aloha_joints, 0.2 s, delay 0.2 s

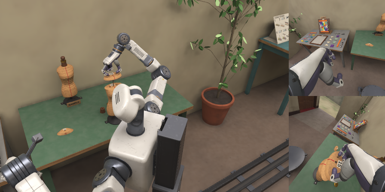R joints 130 85 -86 96 129 -104 -18, 365 -409 1132, -14 11 -99, 63 78 0, 30, tips 16 16 108, 16 77 109, 6 45 62, -10 42 56, -22 41 51. L joints 53 121 -13 120 137 -71 30, 320 332 1162, 0 -42 -91, -100 0 0, 34, tips 15 -13 111, 15 -81 112, 6 -44 74, -10 -41 66, -21 -39 59. Torso joints 567. Base. Camera -241 698 1889, 28 -76 -59, -94 -35 1
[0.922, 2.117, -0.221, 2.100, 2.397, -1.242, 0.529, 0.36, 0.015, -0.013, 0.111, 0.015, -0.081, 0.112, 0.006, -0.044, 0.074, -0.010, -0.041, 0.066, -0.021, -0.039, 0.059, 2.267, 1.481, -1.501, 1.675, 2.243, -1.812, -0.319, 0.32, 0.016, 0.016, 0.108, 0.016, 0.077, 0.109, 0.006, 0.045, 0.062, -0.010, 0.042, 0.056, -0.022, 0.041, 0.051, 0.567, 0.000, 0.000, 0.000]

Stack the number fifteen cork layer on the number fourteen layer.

[0.923, 2.116, -0.223, 2.099, 2.397, -1.242, 0.528, 0.36, 0.015, -0.013, 0.111, 0.015, -0.081, 0.112, 0.006, -0.044, 0.074, -0.010, -0.041, 0.066, -0.021, -0.039, 0.060, 2.178, 1.580, -1.533, 1.785, 2.213, -1.712, -0.384, 0.16, 0.016, 0.021, 0.108, 0.016, 0.073, 0.107, 0.006, 0.044, 0.063, -0.010, 0.042, 0.057, -0.021, 0.041, 0.052, 0.567, 0.000, 0.000, 0.000]
